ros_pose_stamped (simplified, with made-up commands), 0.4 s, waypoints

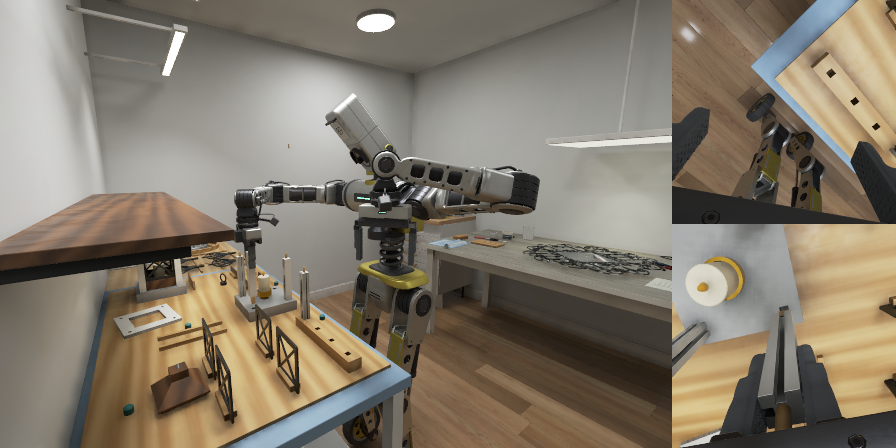R 507 -86 197, 0 0 -100, 0 100 0, 22. L 327 351 291, 0 0 -100, 56 -83 0, 110. Base. Camera 790 860 486, -54 -83 -17, -84 55 -1
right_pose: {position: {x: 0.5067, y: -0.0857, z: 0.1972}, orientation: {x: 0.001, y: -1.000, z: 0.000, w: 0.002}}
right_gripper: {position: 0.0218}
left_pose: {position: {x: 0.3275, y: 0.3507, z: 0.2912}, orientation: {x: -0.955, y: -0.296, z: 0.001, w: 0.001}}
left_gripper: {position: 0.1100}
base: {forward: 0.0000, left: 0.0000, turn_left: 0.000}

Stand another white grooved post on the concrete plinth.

right_pose: {position: {x: 0.5061, y: -0.0856, z: 0.1917}, orientation: {x: 0.001, y: -1.000, z: 0.000, w: 0.002}}
right_gripper: {position: 0.0000}
left_pose: {position: {x: 0.3273, y: 0.3507, z: 0.2912}, orientation: {x: -0.956, y: -0.294, z: 0.000, w: 0.002}}
